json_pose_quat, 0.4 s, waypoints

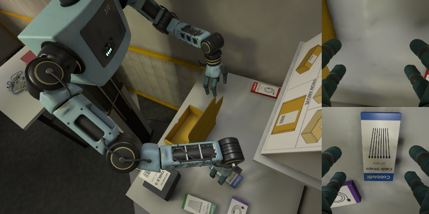R 535 -230 69, -1 1 -100, 45 89 0, 79, tips 18 -48 131, 19 48 131, -19 47 131, -19 -48 131. L 450 126 126, 12 -19 -97, 34 93 -14, 80, tips 19 48 131, 19 -48 131, -19 -47 131, -19 47 131. Base. Camera 515 -429 854, -34 46 -82, 93 29 -22
{"right": {"position": [0.535, -0.230, 0.069], "rotation": [0.006, -0.230, -0.973, -0.001], "gripper": 0.079, "thumb": [0.018, -0.048, 0.131], "index": [0.019, 0.048, 0.131], "middle": [-0.019, 0.047, 0.131], "ring": [-0.019, -0.048, 0.131]}, "left": {"position": [0.450, 0.126, 0.126], "rotation": [0.076, 0.167, 0.979, -0.083], "gripper": 0.080, "thumb": [0.019, 0.048, 0.131], "index": [0.019, -0.048, 0.131], "middle": [-0.019, -0.047, 0.131], "ring": [-0.019, 0.047, 0.131]}, "base": [0.000, 0.000, 0.000]}

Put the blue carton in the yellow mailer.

{"right": {"position": [0.544, -0.229, 0.038], "rotation": [-0.001, -0.229, -0.973, 0.000], "middle": [-0.019, 0.048, 0.131], "ring": [-0.019, -0.049, 0.131]}, "left": {"middle": [-0.019, -0.048, 0.131], "ring": [-0.019, 0.048, 0.131]}}
